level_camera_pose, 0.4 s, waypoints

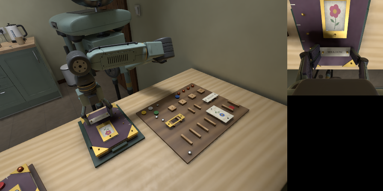R -231 414 448, 0 100 0, -84 0 -54, 86. Base. Camera 1324, -6 58 81, 100 10 0
R442604362500600500416500446086 B500500500

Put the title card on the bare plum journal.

R442604362500600500416500446096
